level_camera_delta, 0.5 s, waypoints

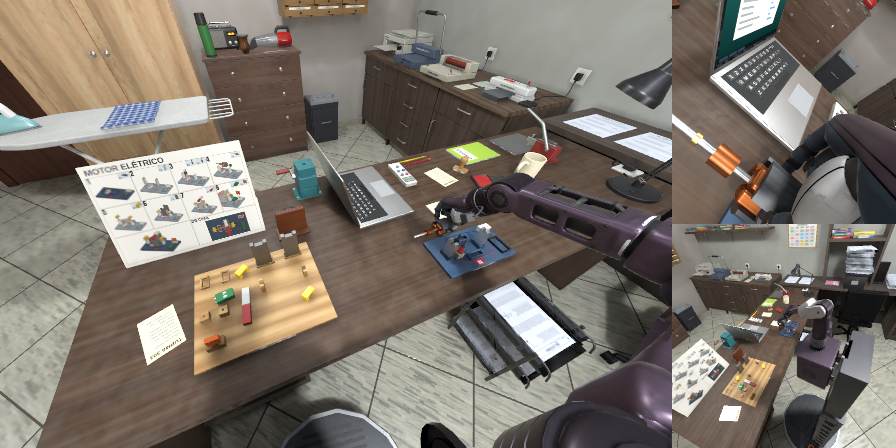R 289 464 447, 1 100 0, -36 0 93, 17, tips 13 21 103, 12 64 105, 5 38 53, -9 35 47, -18 35 42. Base. Head -13 46. Camera 614, 0 72 70, 100 0 0

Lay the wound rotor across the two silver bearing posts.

R613522523500501500485t502521494i504469489m500500500r500500500l500500500 B500500500
